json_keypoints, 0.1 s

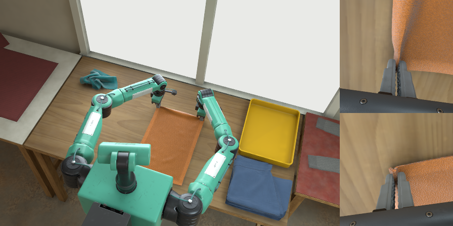R 777 -138 28, 0 0 -100, -100 0 0, 6. L 775 133 28, 0 0 -100, -100 1 0, 4. Base. Camera -481 -323 1780, 56 17 -81, 33 -94 3
{"right": {"points": [777.0, -137.7, 148.3, 789.5, -137.8, 28.3, 763.7, -137.8, 28.3]}, "left": {"points": [775.0, 132.3, 148.3, 762.7, 132.9, 28.3, 786.9, 132.7, 28.2]}, "base": [0.0, 0.0, 0.000]}

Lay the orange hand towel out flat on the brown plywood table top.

{"right": {"points": [776.2, -137.6, 154.3, 789.4, -137.7, 34.2, 762.2, -137.7, 34.3]}, "left": {"points": [775.0, 132.9, 153.7, 763.7, 133.0, 33.9, 783.6, 132.9, 33.6]}, "base": [0.1, 0.0, 0.000]}
